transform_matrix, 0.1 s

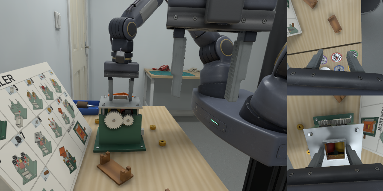R 465 -66 161, 1 0 -100, 100 -1 1, 53. L 374 331 292, 0 0 -100, -96 27 0, 60. Base. Camera 490 553 345, -16 -95 -27, -99 15 6
right matrix: 0.007 1.000 0.006 0.465 1.000 -0.007 -0.001 -0.066 -0.001 0.006 -1.000 0.161; gripper: 0.053
left matrix: -0.271 -0.962 -0.003 0.374 -0.962 0.271 -0.001 0.331 0.002 0.003 -1.000 0.292; gripper: 0.060
base: 0.000 0.000 0.000

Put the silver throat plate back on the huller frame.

right matrix: 0.007 1.000 0.005 0.465 1.000 -0.007 0.000 -0.066 0.000 0.005 -1.000 0.159; gripper: 0.044
